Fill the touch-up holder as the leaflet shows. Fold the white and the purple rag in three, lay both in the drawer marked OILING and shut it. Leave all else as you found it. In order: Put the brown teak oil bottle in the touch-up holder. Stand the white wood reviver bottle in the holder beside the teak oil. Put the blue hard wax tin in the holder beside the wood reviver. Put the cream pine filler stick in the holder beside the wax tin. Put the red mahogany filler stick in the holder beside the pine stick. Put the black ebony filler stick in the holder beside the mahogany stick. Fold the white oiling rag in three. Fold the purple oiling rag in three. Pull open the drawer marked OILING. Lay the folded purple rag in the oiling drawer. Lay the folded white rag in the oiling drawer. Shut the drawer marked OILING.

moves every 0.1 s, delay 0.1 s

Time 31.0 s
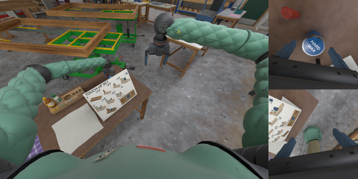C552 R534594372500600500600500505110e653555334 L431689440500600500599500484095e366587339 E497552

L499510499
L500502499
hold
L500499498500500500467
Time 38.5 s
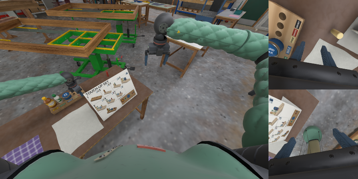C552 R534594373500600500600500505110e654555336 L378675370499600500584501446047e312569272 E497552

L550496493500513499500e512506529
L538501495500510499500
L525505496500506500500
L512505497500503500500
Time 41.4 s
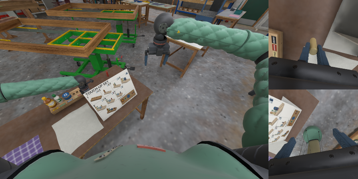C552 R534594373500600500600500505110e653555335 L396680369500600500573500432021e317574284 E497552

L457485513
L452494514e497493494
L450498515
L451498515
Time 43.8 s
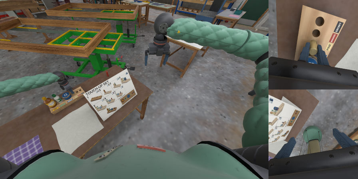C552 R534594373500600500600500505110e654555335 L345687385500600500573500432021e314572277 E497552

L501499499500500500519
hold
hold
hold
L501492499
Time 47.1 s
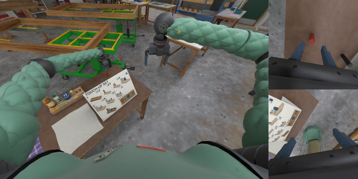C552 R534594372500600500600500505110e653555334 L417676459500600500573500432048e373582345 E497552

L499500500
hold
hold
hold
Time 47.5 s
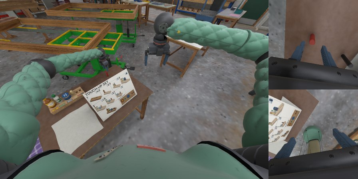C552 R533594372500600500600500505110e653555334 L417677459500600500573500432048e373582345 E497552

L499507499e518508507
L498516500e522513508
L498523500e525518509
L498524500
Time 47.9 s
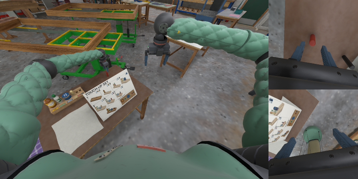C552 R534594372500600500600500505110e653555335 L417679459500600500573500432048e375584345 E497552

L499524499
L500518498
L499510498
hold
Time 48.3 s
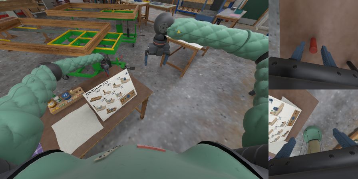C552 R533594372500600500600500505110e653555334 L416690460500600500573500432048e378589345 E497552

hold
L500498498500500500469
hold
L500498499
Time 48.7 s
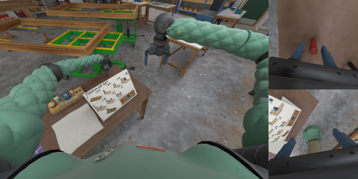C552 R534594372500600500600500505110e653555334 L416691460500600500573500432048e379590346 E497552

hold
L500496499
L499487498
L496478495500500500495
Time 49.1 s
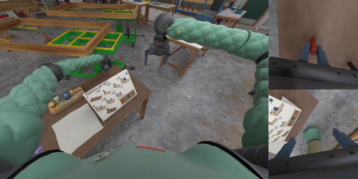C552 R534594372500600500600500505110e653555334 L417691460500600500573500432021e379590346 E497552

L483479482e483490492
L470485468
L460489459
L460491458500500499500
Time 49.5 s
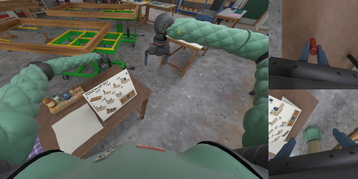C552 R533594372500600500600500505110e652555334 L410684453499600500573501432021e367584340 E497552

L459493458
L460493458e466494472
L462493458e469492473
L462491459
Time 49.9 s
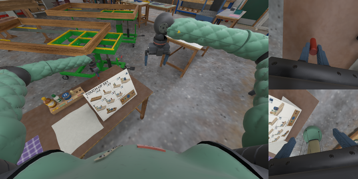C552 R534594372500600500600500505110e653555335 L394681437500600501573500432021e348580326 E497552

L462492458
L461492458
L462492458
L461491458e476492467
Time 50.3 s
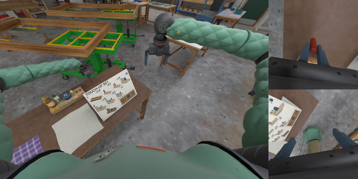C552 R534594372500600500600500505110e653555335 L378679420500600500573500432021e332576310 E497552

L461491458e478491468
L462491459
L463493458
L466493461
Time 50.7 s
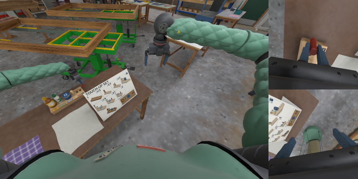C552 R534594373500600500600500505110e654555335 L364676405500600500573500432021e321572292 E497552

L474501470
L485508483
L494508493
hold
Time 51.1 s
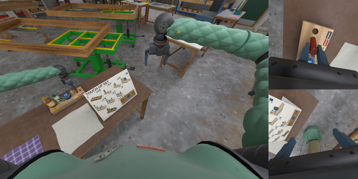C552 R534594373500600500600500505110e654555336 L351676392500600500573500432021e315570280 E497552

hold
hold
hold
L501498498
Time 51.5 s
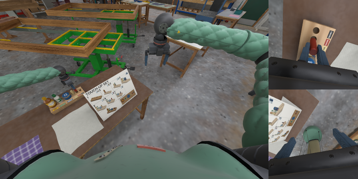C552 R534594373500600500600500505110e654555335 L350677391500600500573500432021e315570279 E497552

L502498498
L502497498
L502497499
hold
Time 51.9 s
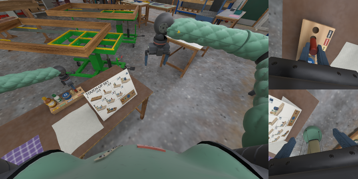C552 R534594373500600500600500505110e654555335 L350677391500600500573500432021e315570280 E497552

hold
hold
L495498493
L489498487
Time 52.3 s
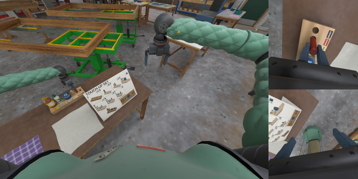C552 R534594373500600500600500505110e654555335 L350677391500600500573500432021e315570279 E497552

L485498484
L487498485
L490499489
hold
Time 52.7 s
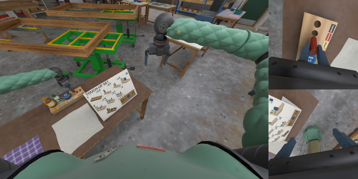C552 R534594373500600500600500505110e654555335 L345677386501600501573500432021e312569273 E497552

hold
hold
L497503495e503502508
L495506493e503502508
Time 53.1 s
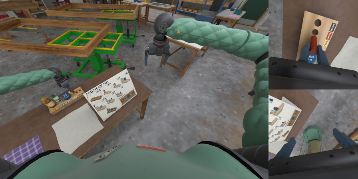C552 R534594373500600500600500505110e653555335 L344677386501600501573500432021e312569273 E497552

L496509493e504504510
L499509496
L500511497
L499513497
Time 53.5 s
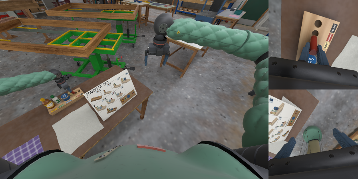C552 R534594373500600500600500505110e653555335 L343681384501600501573500431021e312570273 E497552

L499515497
L499520497
L499520497
hold
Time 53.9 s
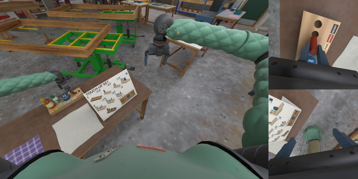C552 R533594373500600500600500505110e652555337 L342683385501600501573500432021e312571275 E497552

L499514498
hold
L499509498
L500503498
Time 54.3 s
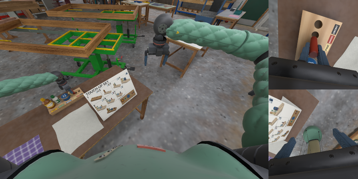C552 R533594374500600500600500505110e652556337 L343685385501600500573499432021e312572276 E497552

L500498498
L502493500498500502500
L504489502497500503500
L508488503496500504500
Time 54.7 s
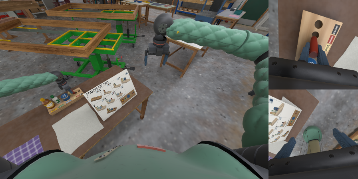C552 R534594374500600500600500505110e653555336 L343685384501600500573500432021e313571275 E497552

L509491503495500505500
L509494504495500505500
L506495504496500505500
L504497503
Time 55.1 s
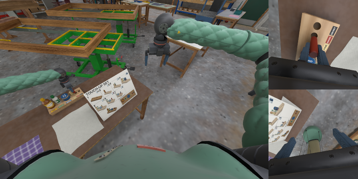C552 R534594373500600500600500505110e654555335 L346682386494600493573500432021e315571280 E497552

hold
hold
L500498498500500500500
L501498498
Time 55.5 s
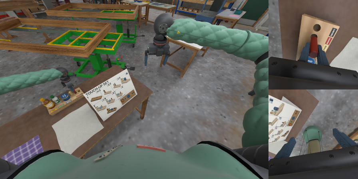C552 R534594373500600500600500505110e653555335 L347681387491599491573500432021e316572282 E497552

L501503498e505501512
L500508499501500499500e505504511
L500511499
L500512499
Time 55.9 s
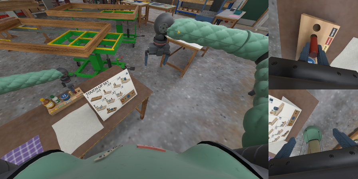C552 R534594373500600500600500505110e654555335 L346683387492599491573500432021e316571283 E497552

L501515499
L501515498
L501509498
hold
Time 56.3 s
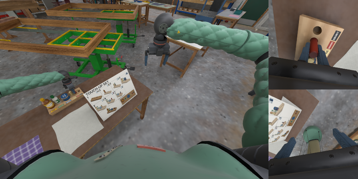C552 R534594373500600500600500505110e654555335 L346689387493599492573500432021e317574284 E497552

hold
hold
L500499499499500501519
hold
hold
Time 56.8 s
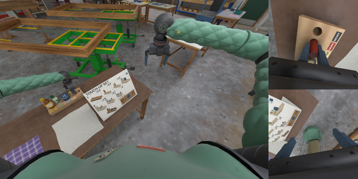C552 R534594373500600500600500505110e654555335 L346691387492599492573500432021e317574284 E497552

L501498498
hold
hold
L501492499
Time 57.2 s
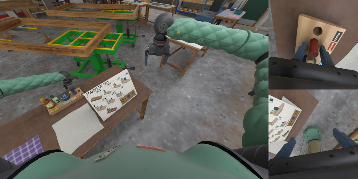C552 R534594373500600500600500505110e654555335 L346691387492599491573500432040e317574284 E497552

L501481499
L502469500
L504461500
L513461503501500499508e500488504
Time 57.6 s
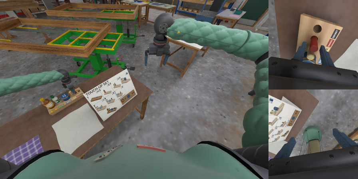C552 R534594373500600500600500505110e654555335 L346684387492599491573500432040e316572282 E497552

L527467506
L543476512501500499500
L552489514501500499500
L557497516501500499500
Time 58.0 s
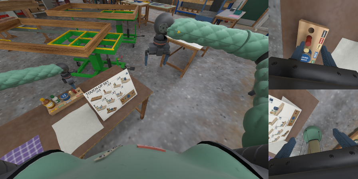C552 R534594373500600500600500505110e654555336 L356671390493599493573500432048e316568284 E497552

L558499515501500499500e520507538
L557499515502500498500
L557498515
L557498514502500499500
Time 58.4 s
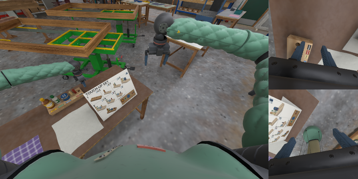C552 R534594373500600500600500505110e653555335 L379671396495600494573500432048e322570296 E497552

L557498514502500499500e527508539
L558498514501500498500
L557498516501500498500
L556499515502500498500
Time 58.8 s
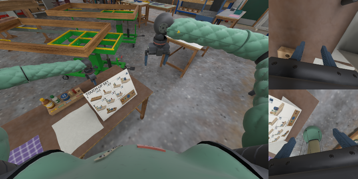C552 R534594373500600500600500505110e653555335 L403671403496600496573500432048e331573309 E497552

L558499515e534511537
L556499515502500499500e536509537
L556499515502500499500e538508537
L546506512
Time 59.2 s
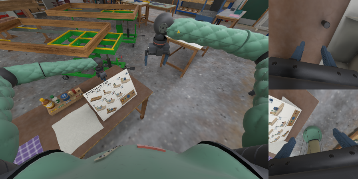C552 R534594372500600500600500505110e653555335 L426671409498600498573500432048e343577322 E497552

L528515507501500499500
L511517502
hold
hold
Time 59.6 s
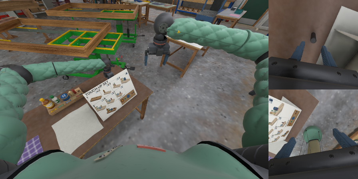C552 R533594372500600500600500505110e652555335 L438676413499600499573500432048e351581329 E497552

hold
hold
L500499499
hold
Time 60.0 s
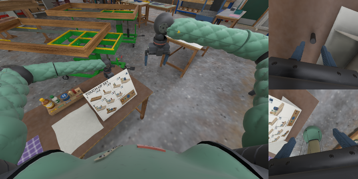C552 R534594372500600500600500505110e653555335 L439676413500600500573500432048e351581330 E497552

L499500499
hold
L499499499
hold
